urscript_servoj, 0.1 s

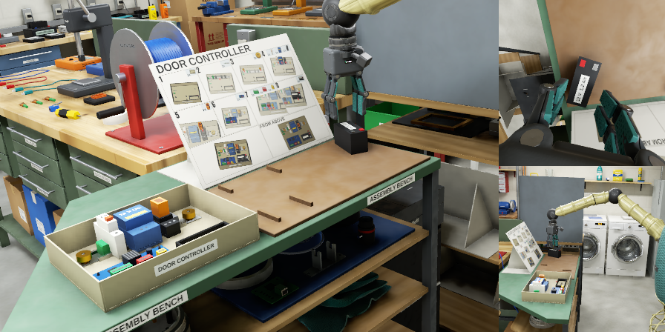R joints 131 35 23 72 -44 -69 33, 878 -476 103, 0 0 -100, 43 90 0, 59. Torso joints 542. Camera -14 570 487, 72 -59 -35, -66 -75 -10
servoj([2.2779, 0.6178, 0.4021, 1.2592, -0.7682, -1.1960, 0.5833])
rq_move(122)
set_torso([0.542])

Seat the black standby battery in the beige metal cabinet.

servoj([2.2852, 0.6244, 0.3929, 1.2875, -0.7740, -1.1770, 0.5942])
